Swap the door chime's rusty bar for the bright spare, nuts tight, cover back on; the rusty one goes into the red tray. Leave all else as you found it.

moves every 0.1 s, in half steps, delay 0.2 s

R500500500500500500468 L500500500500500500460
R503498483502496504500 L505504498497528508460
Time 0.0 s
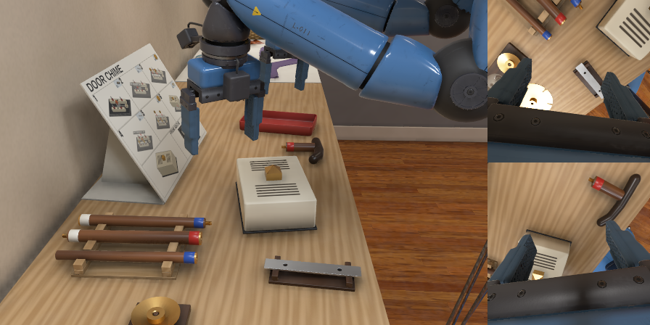C525 R522580523490599503586507550094e601532489 L491570417494599511586500551094e566538385

R509498456504490509500 L514508492495572518460
R515498427509482516500 L523512487491598524500
R519496406515474524500 L524514485487606526500
R521494396521468528500 L524514485483606525460
R517494393526462532500 L523514487481604526466
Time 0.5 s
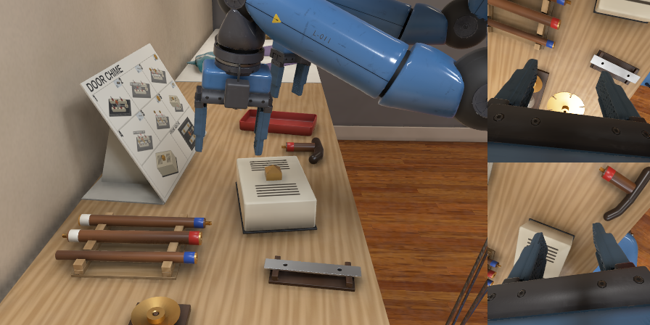C525 R523580514484598505582511557062e608536484 L493572416488599511599512507080e572540383

R516494396529460535500 L521514488479604525500
R516494396533462533500 L521514488474604525500
R516494396534466531500 L522514490470604527500
R519494397532470527500 L522514490469604528500
R518494408525476521500 L521514488468602526500
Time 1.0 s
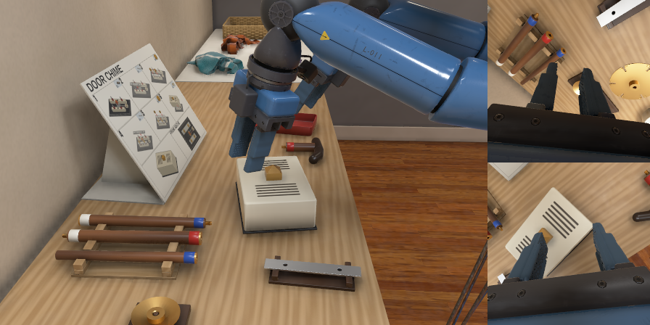C525 R529578482449584520550510586062e635543472 L500576412473596511545522413031e586542378

R513496428517484514500 L522514486463600526500
R506498455510492507500 L522516486459600525500
R501500482 L521514488457598526500
L521514488454598525500
L521514488453596526500
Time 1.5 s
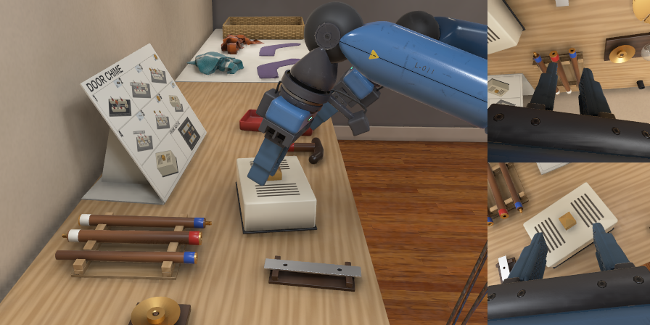C525 R533577463434571525535500594062e647543474 L506580408460591511451489414031e600543372

L521514488450594525500
L523512487446594527500
L523512487444592526500
L523514487444590526500
L521514488441588525500
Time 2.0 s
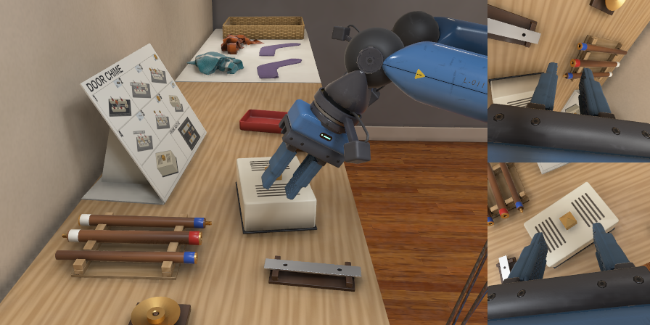C525 R532577463434571525535500594062e646543474 L512584405448585511415448498031e614540366

L521512488437586526500
L521512488433586526500
R500500500501500502500 L523514487432584524500
L523512487430580525500
L521512488428578526500
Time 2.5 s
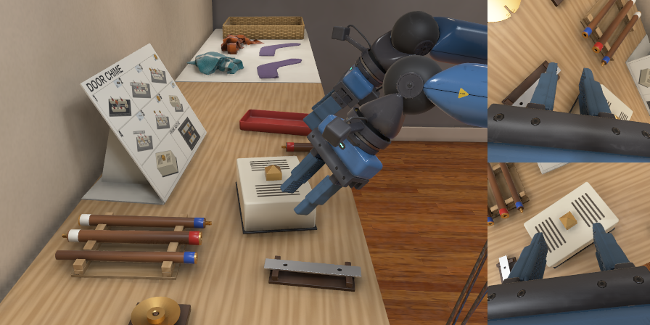C525 R532577463434571525535500594062e646543474 L518588402437577510465460584031e624536359

L516508491447558518500
L506502495477526508500
L500500500
L498500501500500500500
hold
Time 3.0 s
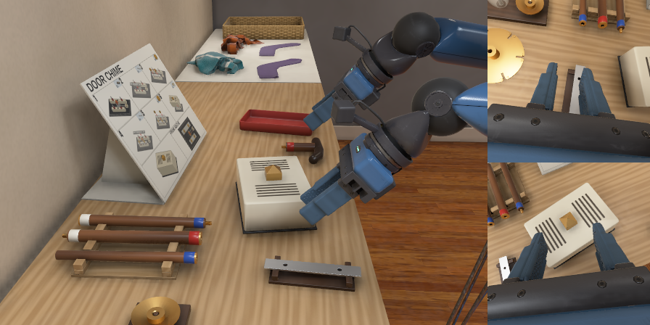C525 R532577463434571525535500594062e647543474 L522590399430571511515500599031e630533353

L500500500
B501496504
B503487515
B506474530
B509463543
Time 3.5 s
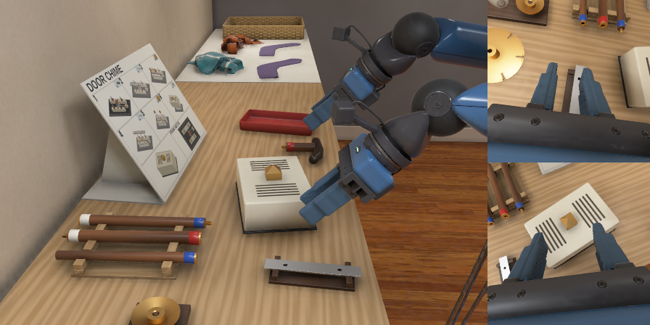C525 R532577463433570525534500594062e647543475 L522590399430571510514500599031e630533354

R503500512 B511454553
B513447561
B515443566
B516444566
B514448562
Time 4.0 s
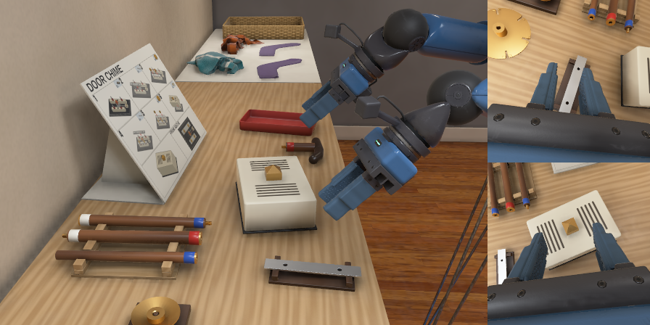C525 R529577466430570513518500598062e640543498 L530590402429571498497500600031e645533375

B512453556
B510461546
B507472534
B503485519
hold
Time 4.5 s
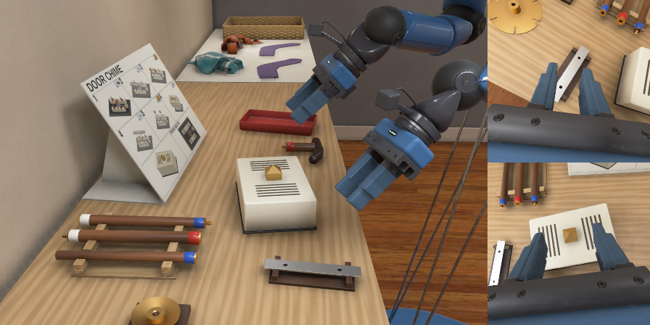C525 R524577470429571497496500600062e625543525 L538590407431571482475500597031e656533406

hold
hold
hold
hold
hold
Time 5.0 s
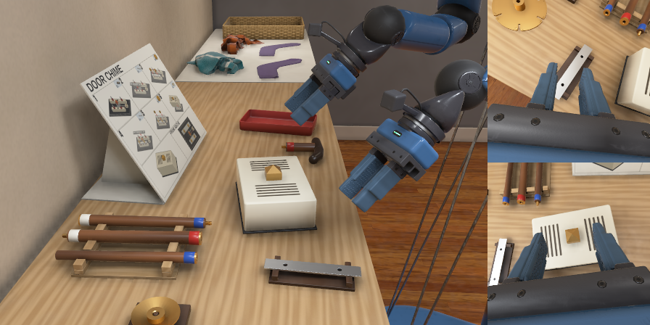C525 R523577469429570495493500600062e622543528 L540590406432571480472500596031e658533411

R488528503
R476560496
R468580493
R464588494
R468584497
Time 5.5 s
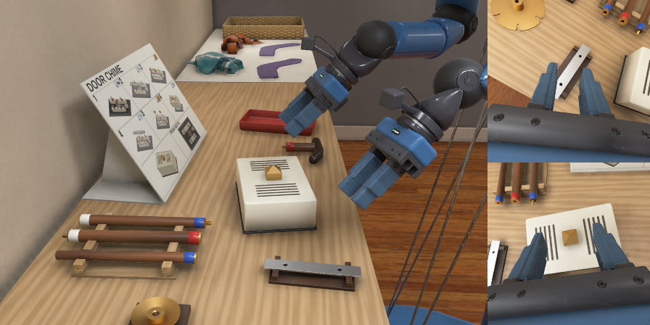C525 R519586470429570495493500600062e621543527 L540590408432571480472500596031e658533411

R475574498
R482560499
R489544501499498498500
R496522500
R499506498500500500500
